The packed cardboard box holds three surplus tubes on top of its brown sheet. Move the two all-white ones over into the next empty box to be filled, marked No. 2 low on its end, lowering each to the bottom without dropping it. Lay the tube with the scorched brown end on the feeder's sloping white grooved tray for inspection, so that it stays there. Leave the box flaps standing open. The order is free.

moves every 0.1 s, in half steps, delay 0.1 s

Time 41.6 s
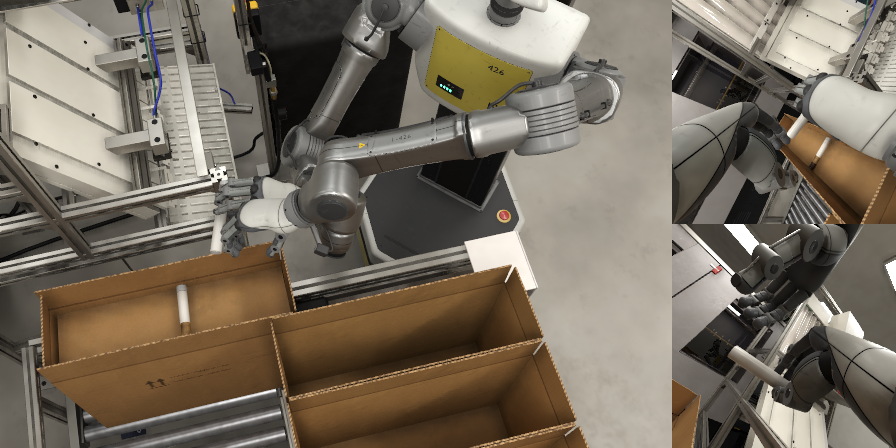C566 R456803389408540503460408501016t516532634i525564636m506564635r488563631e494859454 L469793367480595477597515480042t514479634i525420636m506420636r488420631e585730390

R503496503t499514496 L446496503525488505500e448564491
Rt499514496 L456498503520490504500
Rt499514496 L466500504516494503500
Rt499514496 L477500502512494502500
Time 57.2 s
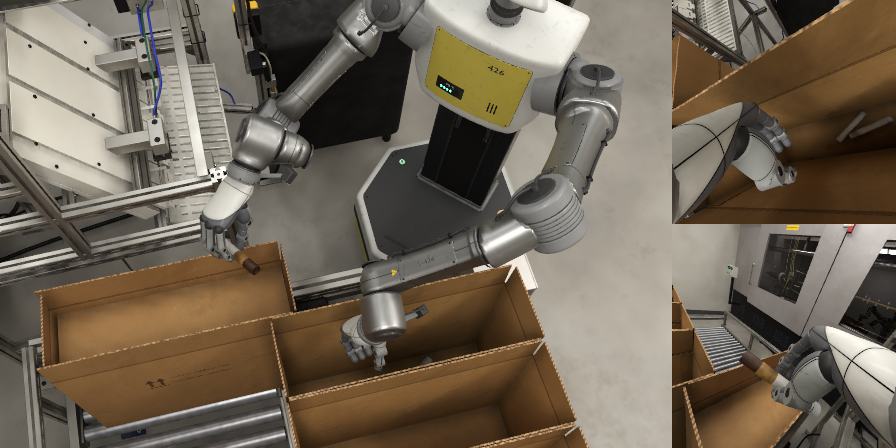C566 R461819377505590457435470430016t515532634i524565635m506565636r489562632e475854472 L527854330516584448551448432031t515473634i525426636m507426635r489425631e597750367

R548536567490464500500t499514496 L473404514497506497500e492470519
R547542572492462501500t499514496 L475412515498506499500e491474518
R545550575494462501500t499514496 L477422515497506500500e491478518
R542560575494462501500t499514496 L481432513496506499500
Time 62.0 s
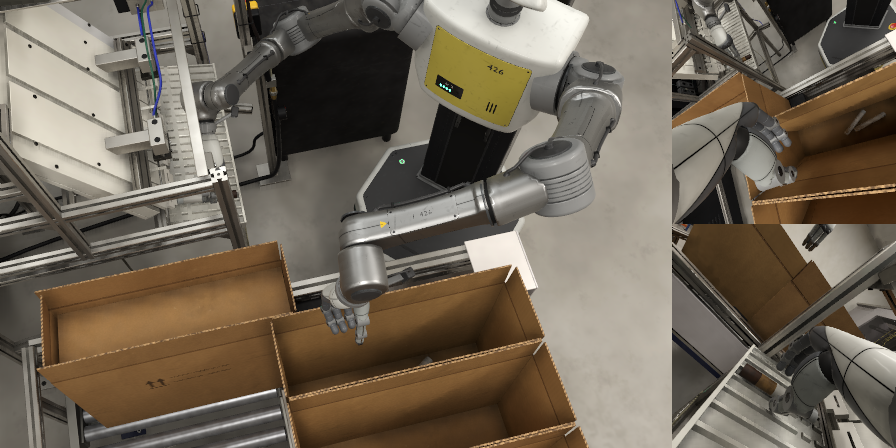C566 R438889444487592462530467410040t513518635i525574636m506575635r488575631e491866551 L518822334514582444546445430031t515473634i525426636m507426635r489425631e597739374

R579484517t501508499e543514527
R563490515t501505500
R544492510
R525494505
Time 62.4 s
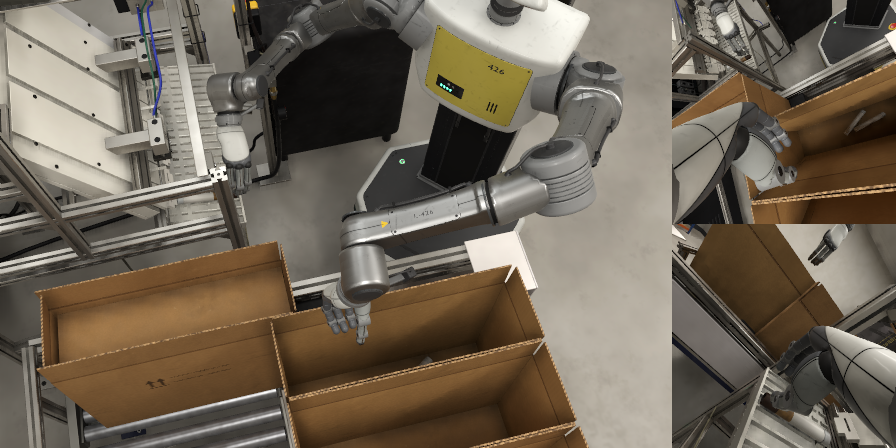C566 R453886447487592462529467410031t515527634i525574636m506575635r488574631e499868557 L518822334514582444546445430031t515473634i525426636m507426635r489425631e597739374

hold
hold
hold
hold
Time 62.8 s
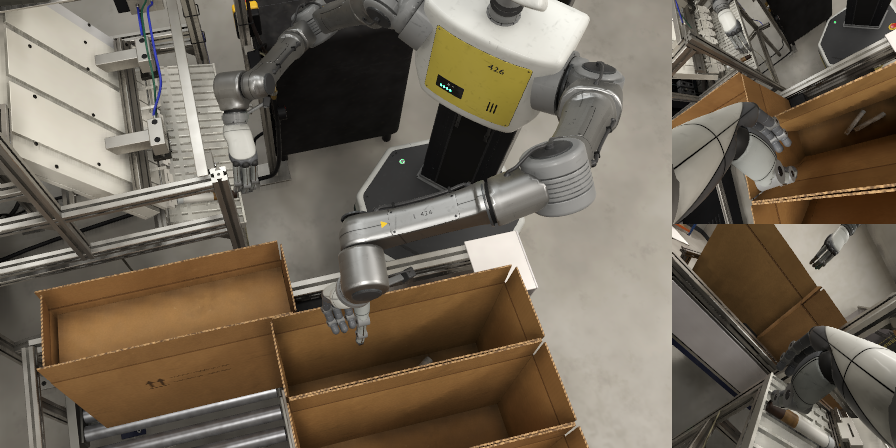C566 R455886447487592462530467410031t515527634i525574636m506575635r488574631e499869557 L518822334514582444546445430031t515473634i525426636m507426635r489425631e597739374

hold
hold
hold
hold
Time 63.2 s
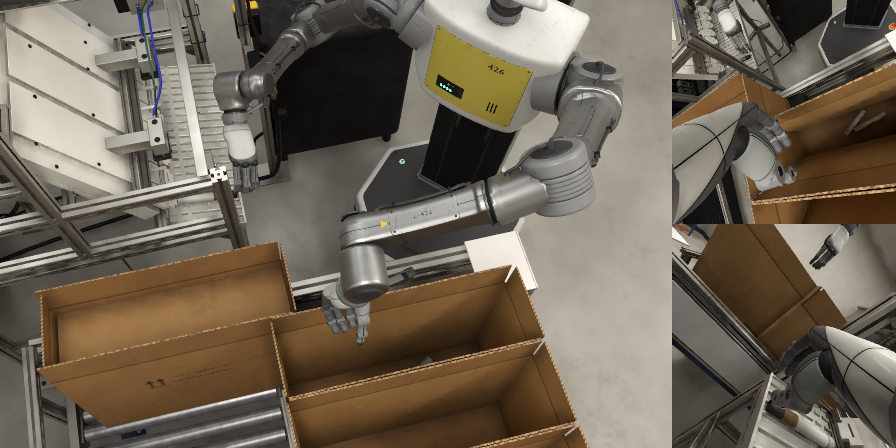C566 R455886447487592462530467410031t515527634i525574636m506575635r488574631e499869557 L518822334514582444546445430031t515473634i525426636m507426635r489425631e597739374

hold
hold
hold
hold
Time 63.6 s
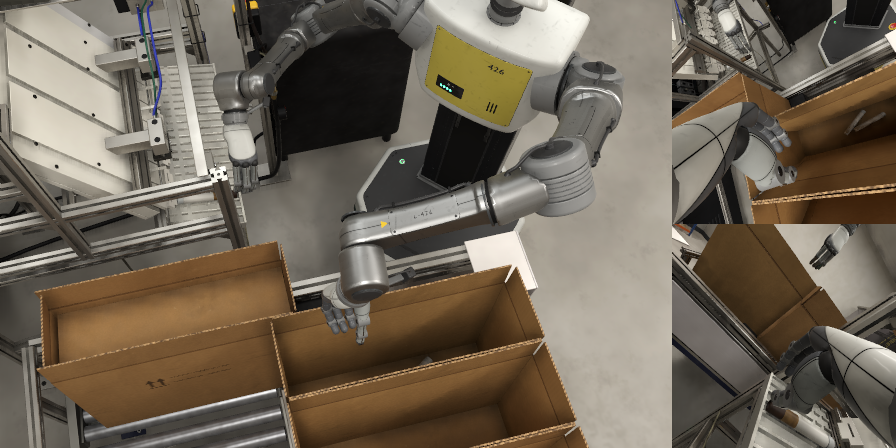C566 R455886447487592462530467410031t515527634i525574636m506575635r488574631e499869557 L518822334514582444546445430031t515473634i525426636m507426635r489425631e597739374

done
